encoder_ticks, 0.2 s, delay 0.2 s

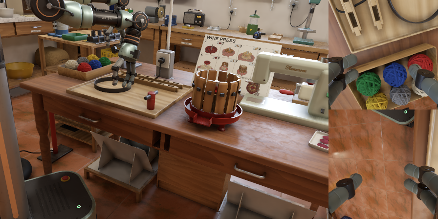R joints -6 -5 92 -15 -105 -29, 302 -247 144, -33 -17 -93, 82 43 -37, 58, tips 0 -38 145, 12 37 146, -12 37 146. L joints 23 3 66 5 -99 10, 503 258 187, -16 -3 -99, -97 -19 17, 70, tips 0 44 145, 12 -43 146, -12 -43 147. Torso joints 945. Base. Camera -114 -1115 470, 54 74 -41, 83 -56 8
1976,1991,3100,1875,848,1718,58,0,-38,145,12,37,146,-12,37,146,2311,2086,2803,2101,923,2162,70,0,44,145,12,-43,146,-12,-43,147,945,0,0,2048

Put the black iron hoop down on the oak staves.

2163,2022,2784,2153,841,2272,58,0,-38,145,12,37,146,-12,37,146,2308,2085,2717,2214,947,2469,70,0,44,146,12,-44,146,-12,-43,147,945,0,0,2048
